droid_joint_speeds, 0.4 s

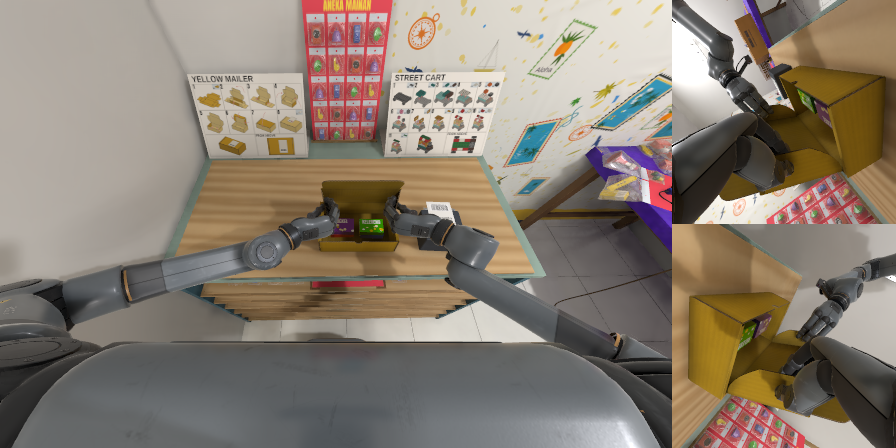R joints -11 63 -34 120 -7 9 -37, 494 -168 158, 95 17 -26, -19 98 -5, 0, tips 17 41 121, 24 55 125, 6 53 123, -13 56 119. L joints 22 60 -67 113 -77 -18 44, 489 31 157, 96 -13 -24, 14 99 3, 0, tips 18 -41 122, 24 -55 125, 6 -52 123, -13 -51 119. Torso joints 766. Base. Head 0 58. Camera 117 0 667, 53 0 -85, 0 -100 0

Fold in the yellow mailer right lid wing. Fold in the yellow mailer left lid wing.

[-0.31, -0.53, 0.11, -0.41, -0.22, 0.61, -0.69, 1.00, 0.001, -0.003, 0.003, 0.000, 0.000, 0.000, 0.000, 0.000, 0.000, 0.000, 0.000, 0.000, -0.02, -0.10, -0.23, -0.33, -1.20, -0.47, 0.68, 1.00, 0.000, 0.000, 0.000, 0.000, 0.002, -0.002, 0.000, 0.000, 0.000, 0.000, 0.000, 0.000, -0.003, 0.000, 0.000, 0.000, 0.00, 0.00]
